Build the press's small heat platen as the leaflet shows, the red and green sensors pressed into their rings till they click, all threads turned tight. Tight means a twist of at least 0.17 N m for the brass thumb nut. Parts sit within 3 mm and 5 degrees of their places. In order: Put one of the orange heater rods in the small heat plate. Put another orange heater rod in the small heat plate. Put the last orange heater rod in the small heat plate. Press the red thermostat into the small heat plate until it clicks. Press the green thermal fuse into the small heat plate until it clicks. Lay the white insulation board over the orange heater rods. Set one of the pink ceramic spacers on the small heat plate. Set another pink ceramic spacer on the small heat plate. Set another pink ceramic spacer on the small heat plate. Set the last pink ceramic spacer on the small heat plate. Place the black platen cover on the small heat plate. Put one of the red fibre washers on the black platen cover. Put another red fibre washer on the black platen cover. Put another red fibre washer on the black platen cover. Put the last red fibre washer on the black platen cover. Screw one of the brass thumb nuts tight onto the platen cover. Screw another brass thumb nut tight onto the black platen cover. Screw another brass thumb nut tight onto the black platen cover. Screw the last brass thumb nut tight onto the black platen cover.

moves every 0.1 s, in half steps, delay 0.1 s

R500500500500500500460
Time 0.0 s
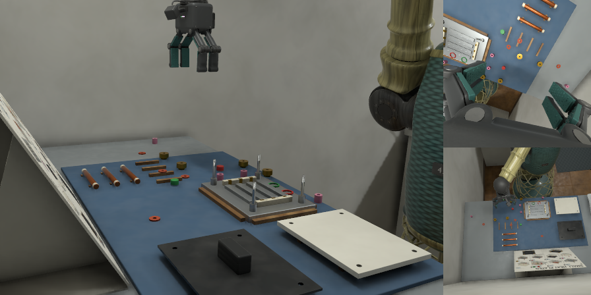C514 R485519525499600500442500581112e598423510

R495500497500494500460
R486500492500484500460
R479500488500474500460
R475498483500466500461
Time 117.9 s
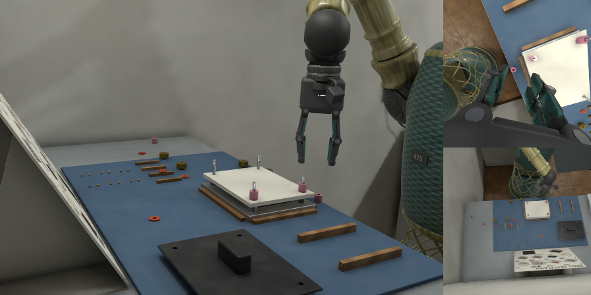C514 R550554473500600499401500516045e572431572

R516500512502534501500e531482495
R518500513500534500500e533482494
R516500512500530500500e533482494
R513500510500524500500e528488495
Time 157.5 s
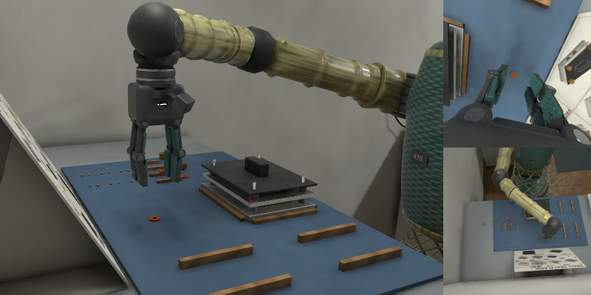C514 R476555439500600500412500452045e521508550

R500572507e487536518
R500564507e489530515
R502550504e492526509
R500534500e495520504
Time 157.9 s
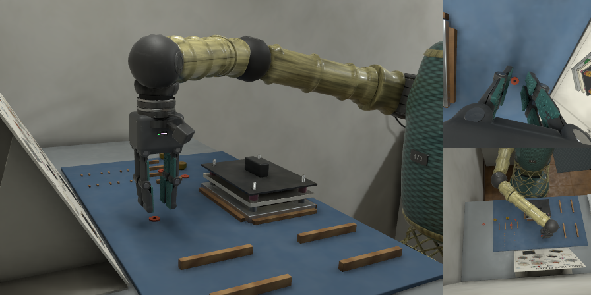C514 R476569440500600500412500452028e518515553

R501524498
R501518498
hold
R500504500
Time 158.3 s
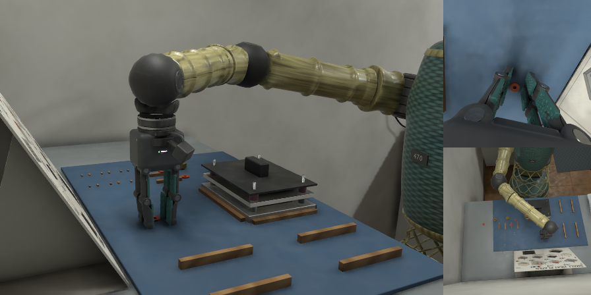C514 R476575440500600500412500452028e518518553

hold
hold
R500504500500500500489
hold
hold
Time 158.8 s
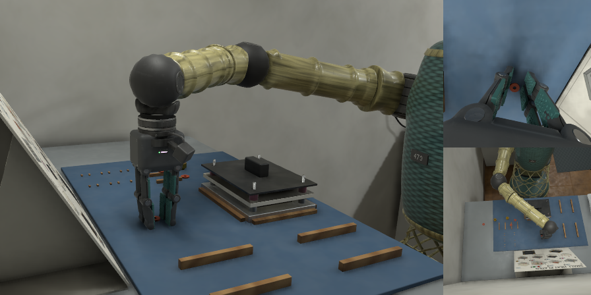C514 R476575440500600500412499452019e518518553

hold
hold
R500502500500500500496
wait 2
R502470501
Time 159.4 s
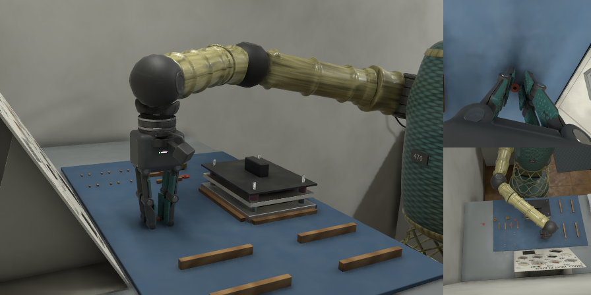C514 R476575440500600500412500452019e518518553

R504438505e505470503
R514412520e502458520
R528412536e499454543
R540430562e491460573
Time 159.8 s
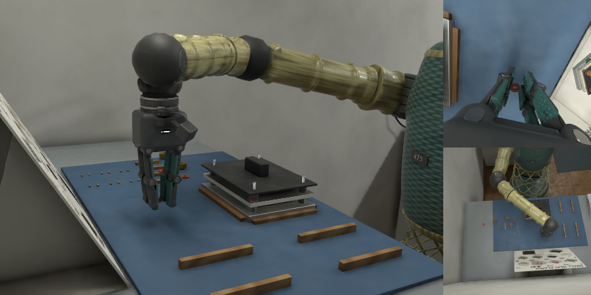C514 R477567441500600500412499452019e518512555

R556458580
R561482588
R565494592e491488605
R566500591e493498602
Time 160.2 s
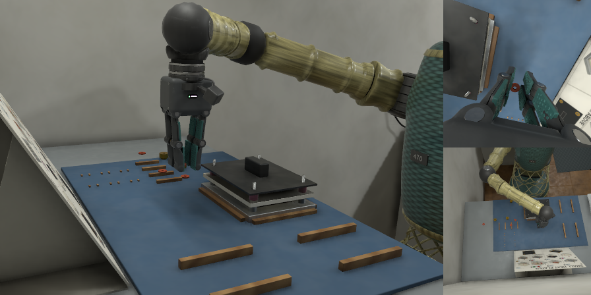C514 R488554458499600499412498452019e516504575

R561502588e498498593
R548502569e502496573
R535500548e502500549
R518500524e500500523
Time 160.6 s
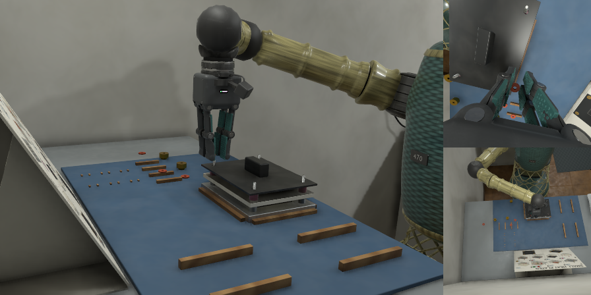C514 R501554476499600499412498452019e515503595

hold
hold
hold
hold
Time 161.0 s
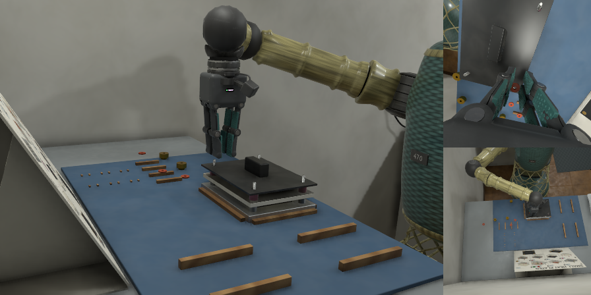C514 R503554479500600500412500452019e516503598

hold
hold
R498510508
R493518517
R493518517
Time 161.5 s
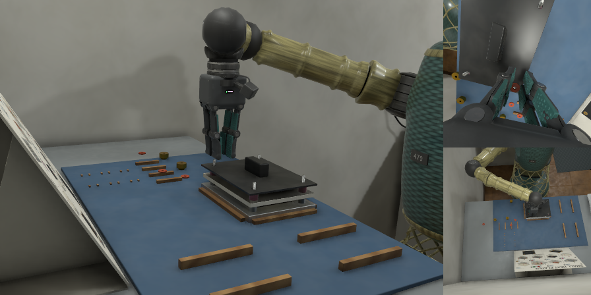C514 R502555480500600500412500452019e515503599

R495514509
R498512503
R499510502
R499506502500498500500
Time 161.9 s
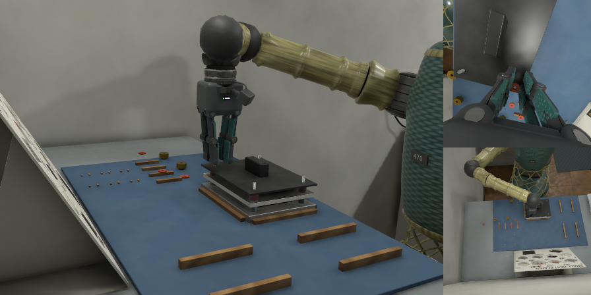C514 R501558482500600500412500452019e515505601

hold
hold
R501504498
R501508498
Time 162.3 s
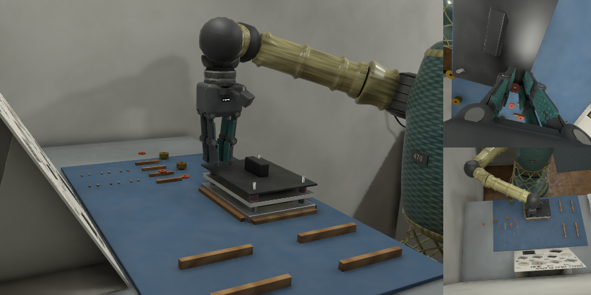C514 R501559482500600500412500452019e515505602

R500510500
R500508500e497510501
hold
hold
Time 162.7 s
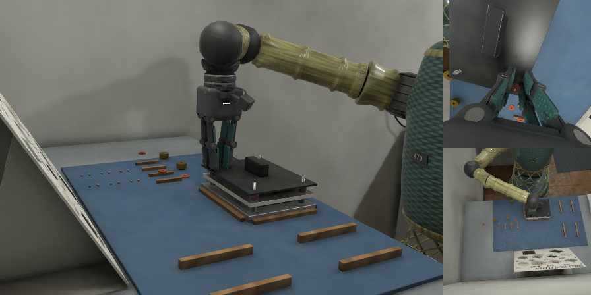C514 R501561482500600500412500452019e515506602

hold
R502500501500500500510
R502500501500500500506
R500500500
hold
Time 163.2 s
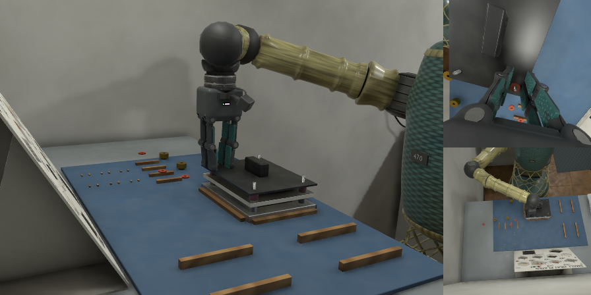C514 R501561482500600500412500452025e515507602

hold
hold
Re504486498
R501500498e511462497
Re516444496
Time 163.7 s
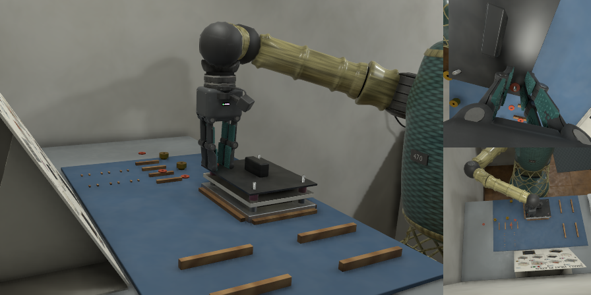C514 R501561482500600500412500452025e515506602

Re520438493
Re523436492
Re524440491
Re523442488
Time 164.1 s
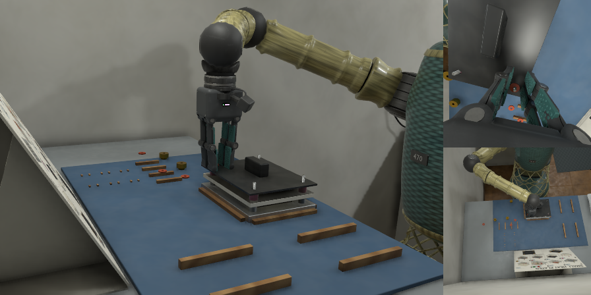C514 R501561482500600500412500452025e519493600

Re524442486
Re527442485
Re528448484
hold
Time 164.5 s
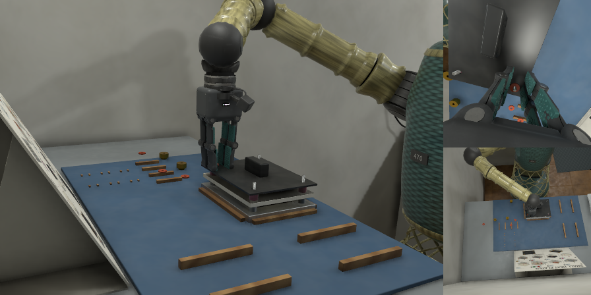C514 R501561482500600500412500452025e525480598

hold
hold
R495474504
R486452513500500500520
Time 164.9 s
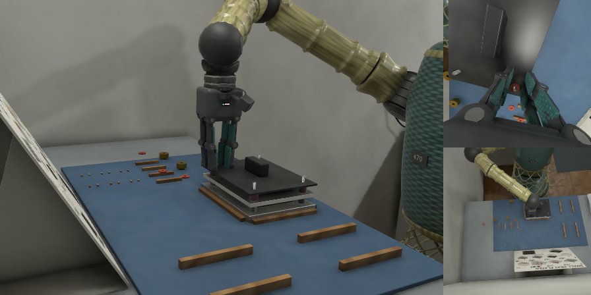C514 R501561482500600500412500452025e527477597

R461458533
R434480552
R421494561e493518540
R421498561e492522539
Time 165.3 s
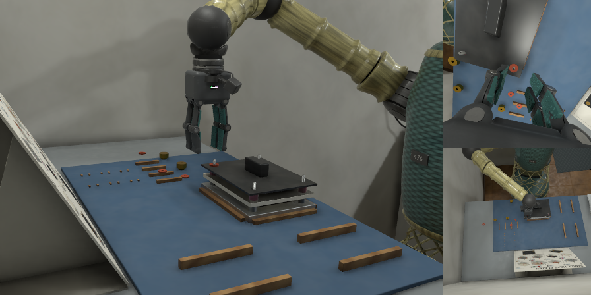C514 R495553487500600500412500452046e528475602

R421500561e492520534
R426500557502502501500e495518529
R442502545
R463500529
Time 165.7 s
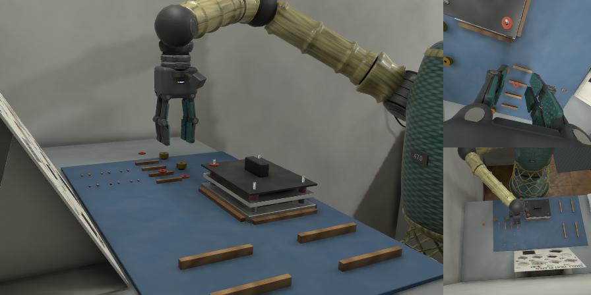C514 R475553502500600500412500452045e526480610

R483498513
hold
hold
hold
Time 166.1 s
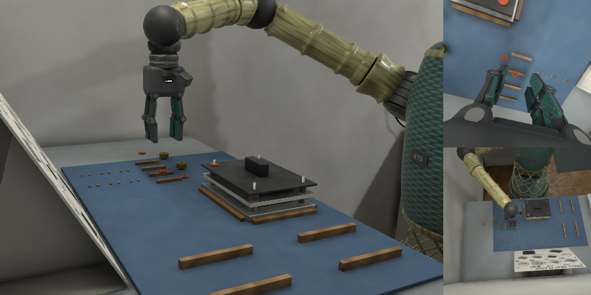C514 R470553506500600500412500452045e526481611

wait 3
R500520500500508500482
R500542500500516500500
R498554499500522500500e490518497
R499552497500524500500e490520497
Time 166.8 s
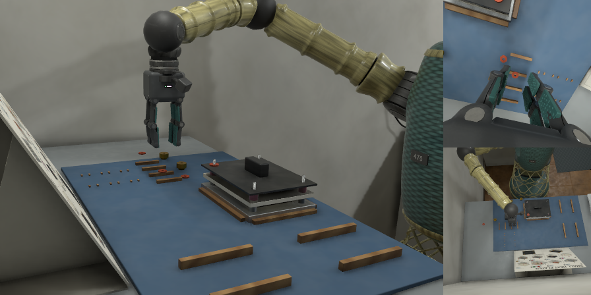C514 R470556506500600500410500456037e526481611

R501550498500516500500
R501548498
R500536500
R500522500
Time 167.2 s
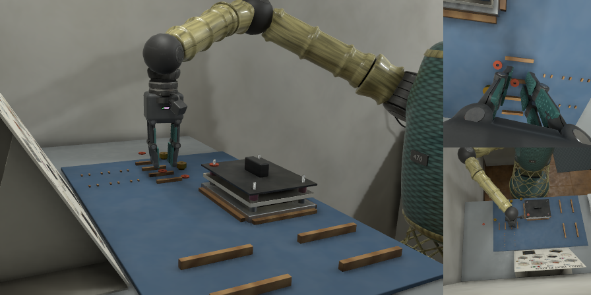C514 R470569506500600500405500469027e524485610

R502516501
R502514501
R500508500
hold
